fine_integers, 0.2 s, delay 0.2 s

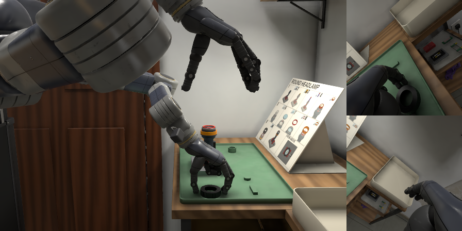R 433 -130 316, 0 0 -100, 100 0 0, 96, tips 15 -12 123, 21 106 124, 4 106 125, -13 107 122, -28 104 102. L 442 77 20, 0 0 -100, -100 0 0, 59, tips 15 -10 124, 24 -84 126, 6 -84 125, -10 -40 66, -22 -39 59. Base. Camera 357 -712 372, -1 98 -19, 100 1 -2
43333,-13047,31591,-22208,-22201,33,9600,1494,-1205,12306,2111,10566,12424,395,10633,12532,-1255,10669,12162,-2815,10436,10222,44198,7738,2020,-22254,22153,-32,5938,1473,-966,12448,2387,-8413,12554,580,-8395,12518,-970,-4041,6632,-2173,-3929,5931,0,0,0

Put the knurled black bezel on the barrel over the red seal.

43345,-13058,31581,-22216,-22211,24,9600,1492,-1201,12307,2112,10562,12425,393,10631,12533,-1256,10666,12164,-2816,10434,10224,44182,7730,2031,-22251,22155,-21,4921,1473,-1466,12448,2387,-7913,12554,580,-7895,12518,-973,-3972,6558,-2158,-3928,5934,-2,3,0
